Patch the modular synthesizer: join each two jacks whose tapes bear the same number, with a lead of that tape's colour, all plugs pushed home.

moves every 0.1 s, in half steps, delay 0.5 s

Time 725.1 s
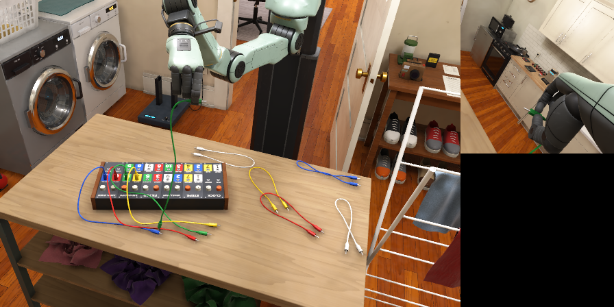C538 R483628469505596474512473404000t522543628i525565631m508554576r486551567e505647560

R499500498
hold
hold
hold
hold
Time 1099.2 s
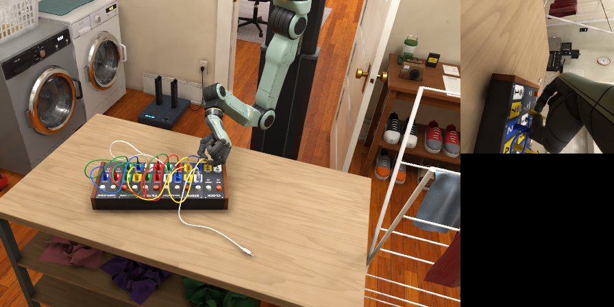C538 R490726531449564443575500434000t522543628i526566631m508554575r487552567e545736629

hold
hold
R503502501487498510500
R503506501473498519500
R504508505468500523500
R506508504467500526500
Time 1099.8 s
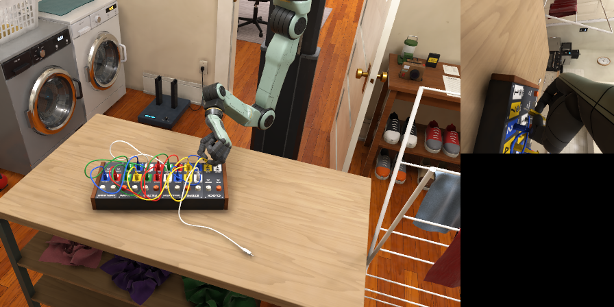C538 R490726531449564443575500434000t521543628i525566632m508554575r487552567e545736628

R504510505467500526500
R505510507468500523500
R502510506480502514500
R501510502
R500510500
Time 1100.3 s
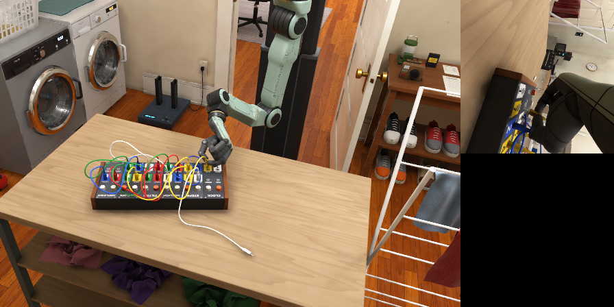C538 R491726531442545432575498434000t521543628i525566632m508554575r487552567e553738636

R499510498
R500508500
R500508500
hold
hold
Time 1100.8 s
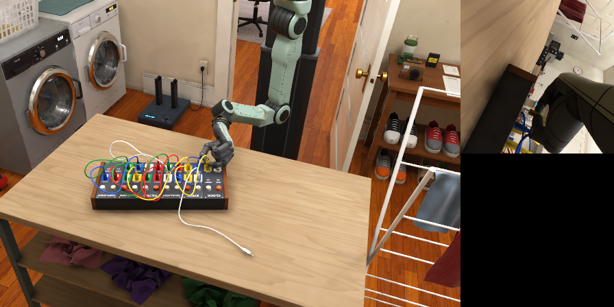C538 R491728531437524426575496434000t521543628i525566632m508554575r487552567e564738646

R500504500
hold
hold
R501506504
R505510507
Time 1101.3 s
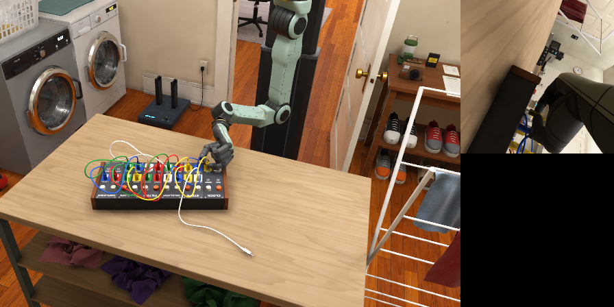C538 R491729531437524426575496434000t521543628i525566632m508554575r487552567e565738646

R503516507
R501522504
R501522502
R501526502
R499528503
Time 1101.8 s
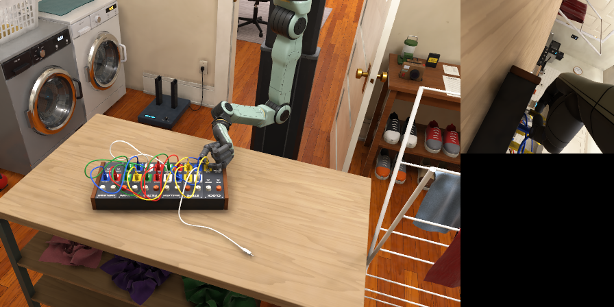C538 R491729532437524426575496434000t521543628i525566632m508554575r487552567e565738646

R498526501
hold
hold
hold
R499510498502498499500t503514493i503486492
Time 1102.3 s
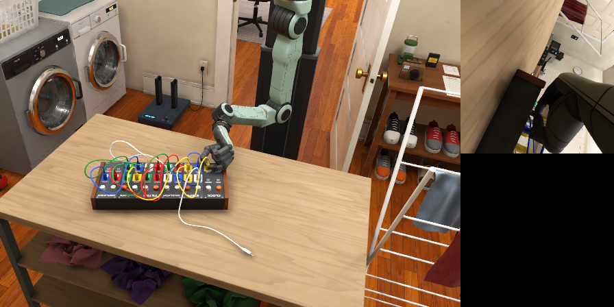C538 R491732532437524426575496434000t520544628i525566632m508554575r487552567e566738647

R500502500500498500500t501500500i500499500
R499500498t500499500i500501500
hold
Rt500499500i500501500
Rt500499500i500501500
Rt500495500i499505500m500500501r500500501
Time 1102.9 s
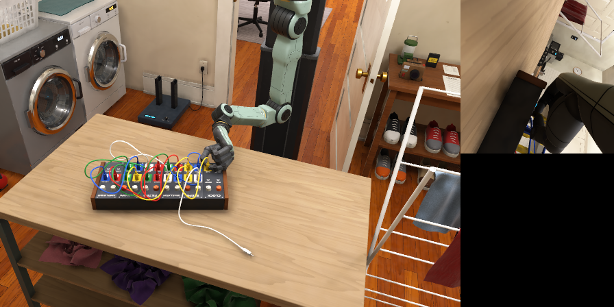C538 R492732533437524426576496435000t519544628i525566632m508554575r487552567e566738647

Rt502490501i499510498m500499506r500498505
R500500500t503488500i499513498m500498509r500499506
Rt502494500i499507499m500499510r500499506
Rt501500500i500502500m500500507r500499506
Rt500499500i499502500m500501505r500498505
Rt500495500i499505500r500498505
Rt500491500i499509500m500500502
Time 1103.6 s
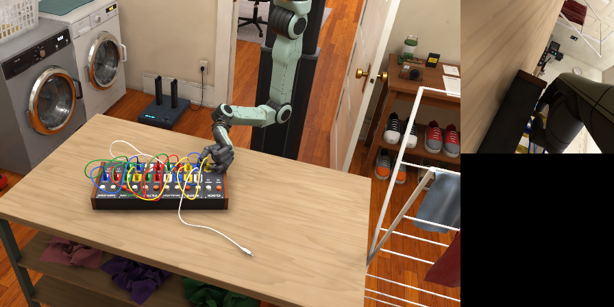C538 R491732532437523426576496435006t520538629i524572632m508553577r487552569e566738647

Rt498489505i498510503
Rt497489511i497510508
Rt496490515i498509513
Rt497495510i499504510
Rt500497505i499504506
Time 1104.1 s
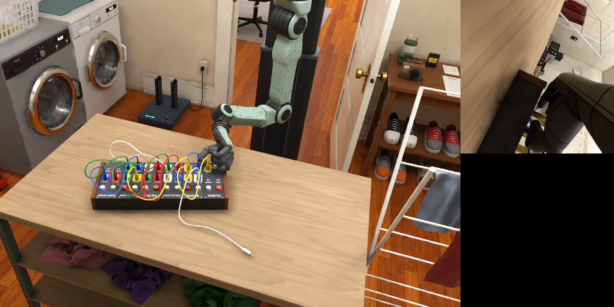C538 R491732532437523426576496435018t522530629i523582631m508553588r487549578e566738647

Rt500501500i500502502
hold
Rt501499500
R503496501
R513480516
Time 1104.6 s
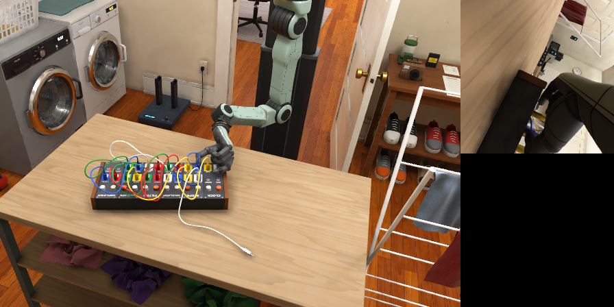C538 R492732532437523426576496435041t518515643i520597643m508552589r487548580e566738647

R526460528
R531436520499500498500
R532420498500498494500
R529422454500498485500
R525436417502498473500
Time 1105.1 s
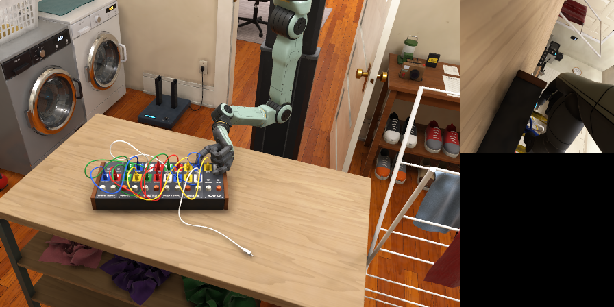C538 R492732532437523426576496435042t519514644i520599645m508552589r487548580e566738647

R523450407504504462500
R522462414506508457500
R521472423506512455500
R520482425507516452500
R518490426509520451500
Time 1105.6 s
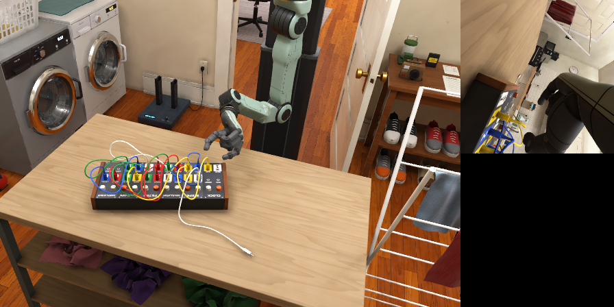C538 R500715532439527425576492435043t519513644i520599645m508552589r487548580e564738646

R515496429508524450500
R514502432508528450500
R515506434507528452500
R515512436507530452500
R514520437507532452500
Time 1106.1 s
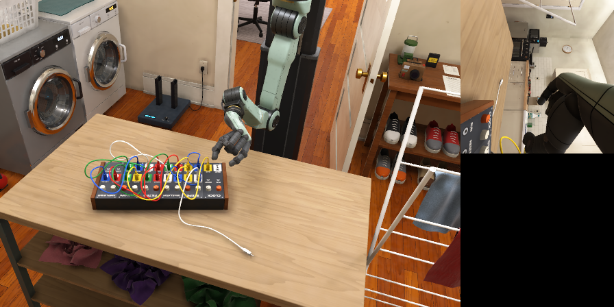C538 R506706510449554433561467427043t520513644i520599645m508552589r487548580e550736625

R513522439506532457500
R513524445507532463500
R510522455506526472500
R505518470503516481500
R502512484503510490500
